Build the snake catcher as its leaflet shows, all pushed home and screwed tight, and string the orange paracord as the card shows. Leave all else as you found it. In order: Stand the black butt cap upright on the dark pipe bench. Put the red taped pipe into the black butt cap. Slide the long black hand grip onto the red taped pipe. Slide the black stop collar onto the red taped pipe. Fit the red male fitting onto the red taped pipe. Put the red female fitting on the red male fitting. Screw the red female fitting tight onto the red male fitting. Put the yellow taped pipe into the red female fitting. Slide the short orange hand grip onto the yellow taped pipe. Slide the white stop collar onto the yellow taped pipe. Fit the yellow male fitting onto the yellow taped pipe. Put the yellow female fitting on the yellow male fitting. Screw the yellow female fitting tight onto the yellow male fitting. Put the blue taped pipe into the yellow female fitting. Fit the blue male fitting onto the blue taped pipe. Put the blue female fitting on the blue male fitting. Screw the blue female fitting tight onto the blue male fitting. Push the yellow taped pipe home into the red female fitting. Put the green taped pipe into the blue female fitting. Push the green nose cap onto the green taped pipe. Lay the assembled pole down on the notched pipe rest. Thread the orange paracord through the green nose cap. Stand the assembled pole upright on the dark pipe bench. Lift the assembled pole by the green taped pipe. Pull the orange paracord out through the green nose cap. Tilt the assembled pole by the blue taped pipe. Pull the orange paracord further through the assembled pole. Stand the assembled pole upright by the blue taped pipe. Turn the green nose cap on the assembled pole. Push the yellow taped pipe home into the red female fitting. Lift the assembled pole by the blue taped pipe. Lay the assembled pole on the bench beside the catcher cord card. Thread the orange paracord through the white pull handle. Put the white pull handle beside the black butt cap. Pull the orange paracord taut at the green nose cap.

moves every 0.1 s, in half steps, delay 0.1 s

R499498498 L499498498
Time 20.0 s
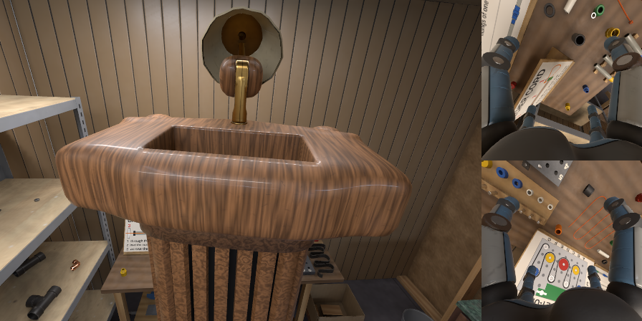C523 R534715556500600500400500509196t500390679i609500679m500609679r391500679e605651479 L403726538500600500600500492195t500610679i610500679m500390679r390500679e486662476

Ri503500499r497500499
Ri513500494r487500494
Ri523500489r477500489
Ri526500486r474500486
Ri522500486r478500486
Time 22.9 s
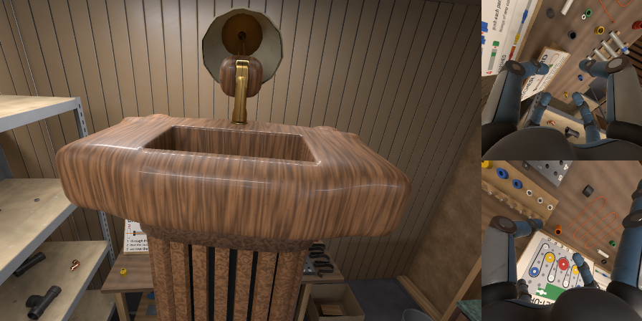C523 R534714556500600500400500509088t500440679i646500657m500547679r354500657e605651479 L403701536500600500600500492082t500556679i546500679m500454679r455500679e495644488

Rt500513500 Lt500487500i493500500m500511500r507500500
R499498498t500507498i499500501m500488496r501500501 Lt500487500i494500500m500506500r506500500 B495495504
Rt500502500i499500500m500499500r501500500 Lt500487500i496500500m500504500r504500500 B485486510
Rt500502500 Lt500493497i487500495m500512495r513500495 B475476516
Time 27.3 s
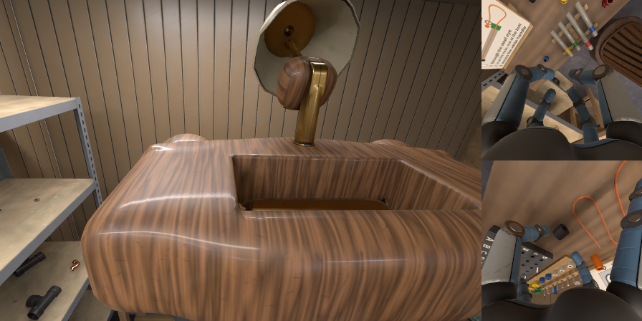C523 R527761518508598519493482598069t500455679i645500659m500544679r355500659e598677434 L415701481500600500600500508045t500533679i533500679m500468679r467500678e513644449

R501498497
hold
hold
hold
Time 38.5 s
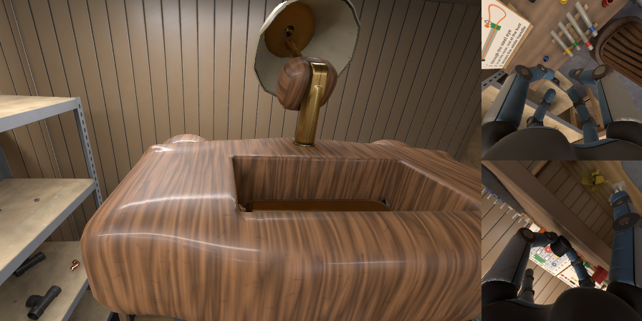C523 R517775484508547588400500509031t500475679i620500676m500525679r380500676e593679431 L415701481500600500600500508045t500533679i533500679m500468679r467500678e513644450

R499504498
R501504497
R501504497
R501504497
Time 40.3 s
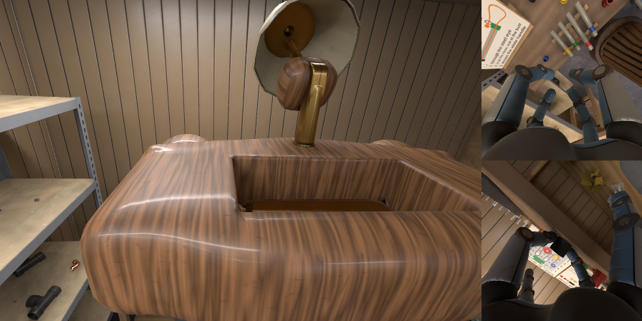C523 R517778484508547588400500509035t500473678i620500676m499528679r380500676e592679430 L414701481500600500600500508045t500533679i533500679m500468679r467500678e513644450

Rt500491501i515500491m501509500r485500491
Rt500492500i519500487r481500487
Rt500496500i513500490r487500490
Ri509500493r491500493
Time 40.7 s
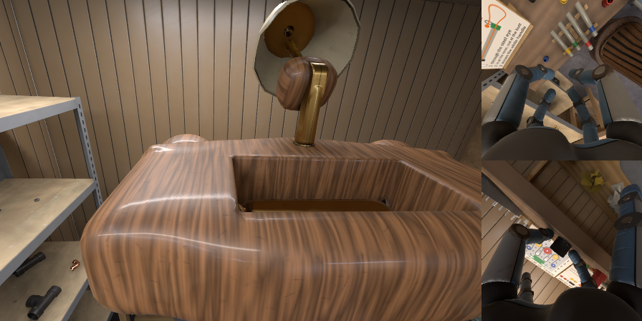C523 R517778484508547588400500509053t500464679i634500668m500536679r366500668e592679430 L414701481500600500600500508045t500533679i533500679m500468679r467500678e513644450

Ri507500494m500501500r493500494
hold
R501498497i503500497r497500497
Ri504500497r496500497
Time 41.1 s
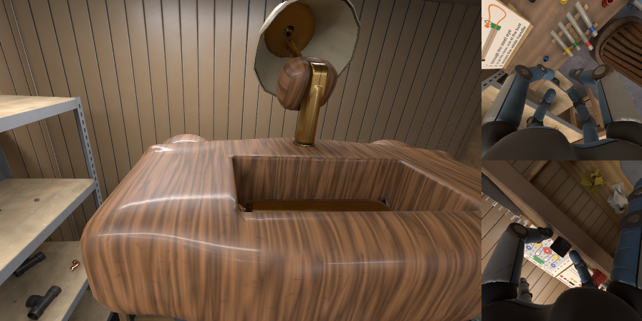C523 R517778484508547588400500509056t500462679i643500660m500537679r357500660e592679430 L414701481500600500600500508045t500533679i533500679m500468679r467500678e513644450

hold
R500492491i503500497r497500497
R503480481i501500499r499500499
R503458477e517488519
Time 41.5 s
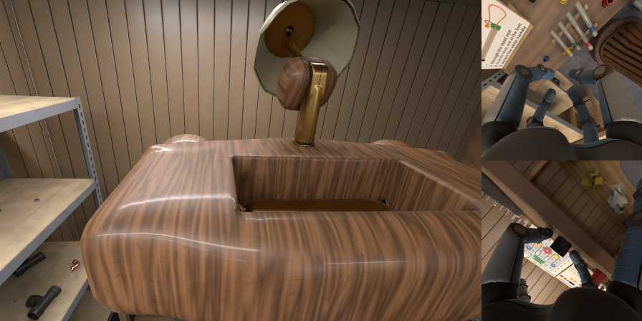C523 R517777483508547588400500509056t500462679i646500658m500538679r354500658e592679430 L414701481500600500600500508045t500533679i533500679m500468679r467500678e513644450

R503430481
R502410490
R501400497
R502398499
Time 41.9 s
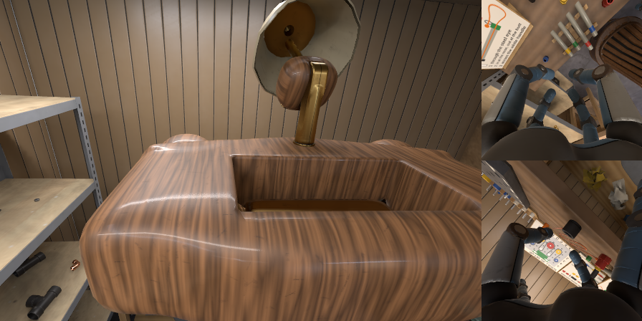C523 R517764479508548588400500509056t500462679i646500657m500538679r354500657e599676435 L414701481500600500600500508045t500533679i533500679m500468679r467500678e513644450

R504396500
R518400501496504502500
R538406503489510505500e553468531
R561420504484514507500
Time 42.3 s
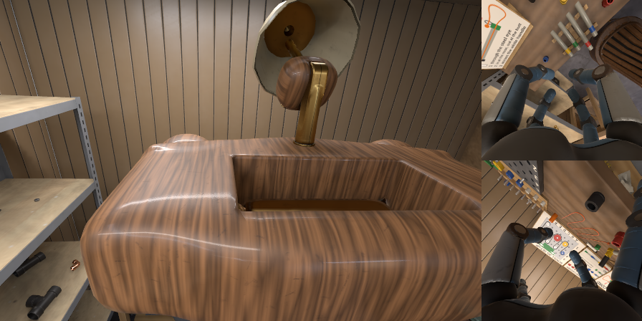C523 R519741479508550586400499510056t500462679i646500657m500538679r354500657e608670443 L414701481500600500600500508045t500533679i533500679m500468679r467500678e513644450

R579436506478516510500
R591446508475520513500
R593450507473520514500
R593452507473520512500
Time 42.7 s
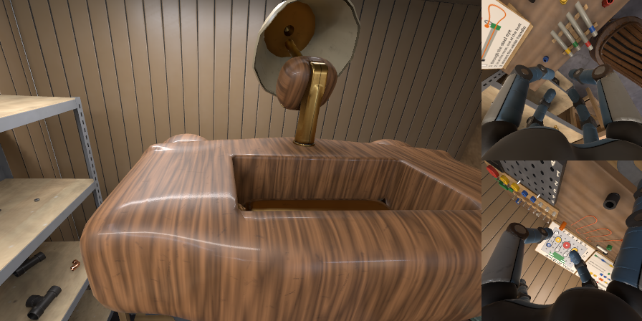C523 R535727480512564575403494521056t500462679i646500657m500538679r354500657e627663445 L415701481500600500600500508045t500533679i533500679m500468679r467500678e513644450

R593452507472520510500
R593452507471520513500
R593454507471520513500
R594454509470520511500
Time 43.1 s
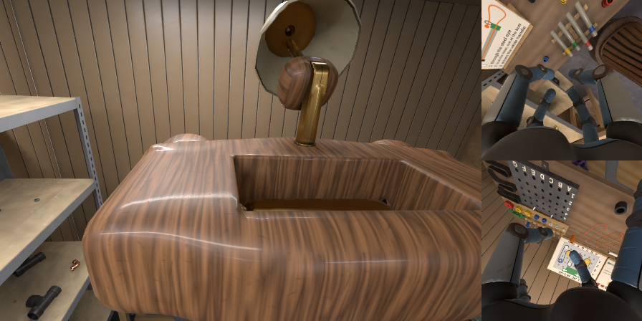C523 R556717481514580558407490537056t500462679i646500657m500538679r354500657e650656438 L415701481500600500600500508045t500533679i533500679m500468679r467500678e513644450

R594452509471520513500e579464456
R595452506471518513500e575464451
R595454506471518513500e564468447
R594454509471520513500
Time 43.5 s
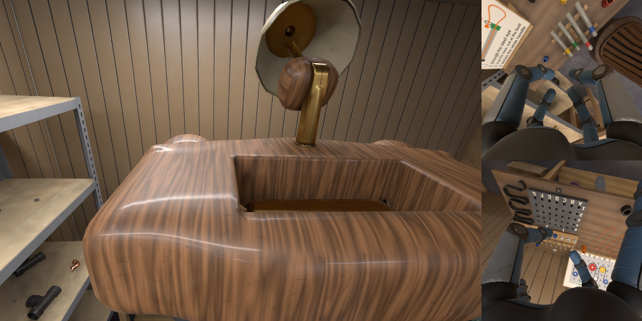C523 R577708481512592536415491551056t500462679i646500657m500538679r354500657e668648426 L415701481500600500600500508045t500533679i533500679m500468679r467500678e513644450

R594454509471520513500
R591454508470518511500
R584456506472516510500e543450483
R570464506478516510500e543436494
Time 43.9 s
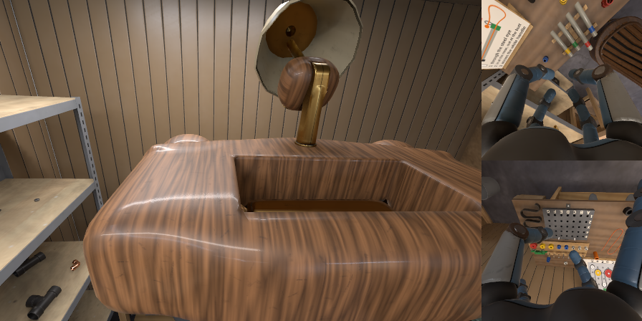C523 R600697482504599511424496565056t500462679i646500657m500538679r354500657e682638414 L415701481500600500600500508045t500533679i533500679m500468679r467500678e513644450

R553472505484512507500e529454496
R531482501489506505500
hold
hold
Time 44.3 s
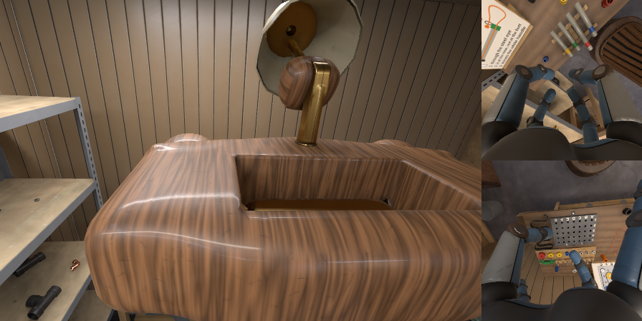C523 R610692483500600500429499571056t500462679i646500657m500538679r354500657e686632412 L415701481500600500600500508045t500533679i533500679m500468679r467500678e513644450

hold
hold
hold
Rt500499500
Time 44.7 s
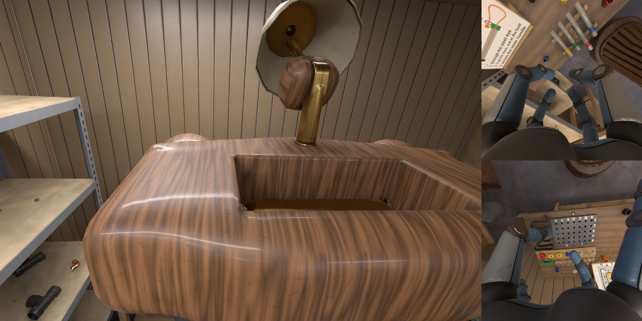C523 R610692483500600500429500571056t500462679i646500657m500538679r354500657e686632412 L415701481500600500600500508045t500533679i533500679m500468679r467500678e513644450

Rt500489503i495500504m500510503r505500504
Rt500470506i484500512m500534506r516500512
Rt500447505i472500518m500556504r528500518
Rt500443498i469500517m500560497r531500517
Rm500543494
